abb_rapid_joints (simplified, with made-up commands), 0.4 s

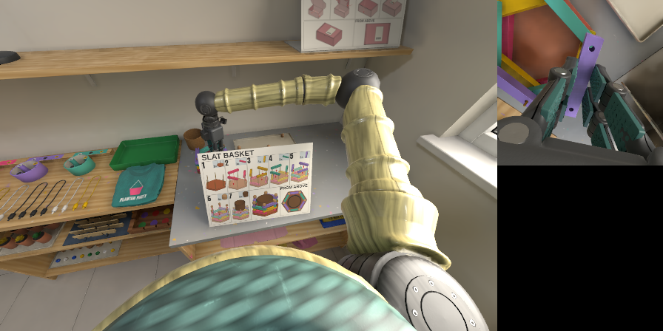R joints 103 38 76 108 -82 -81 -42, 706 -84 142, 0 0 -100, -94 -35 0, 17. Torso joints 587. Base. Head -20 47. Camera 125 -28 655, 64 -23 -73, -34 -94 0
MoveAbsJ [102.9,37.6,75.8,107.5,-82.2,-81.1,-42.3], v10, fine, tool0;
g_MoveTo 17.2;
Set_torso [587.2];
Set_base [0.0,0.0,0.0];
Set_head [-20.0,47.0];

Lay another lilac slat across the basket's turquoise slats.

MoveAbsJ [100.7,37.4,75.1,107.1,-84.2,-79.6,-42.4], v60, fine, tool0;
g_MoveTo 0.3;
Set_torso [588.2];
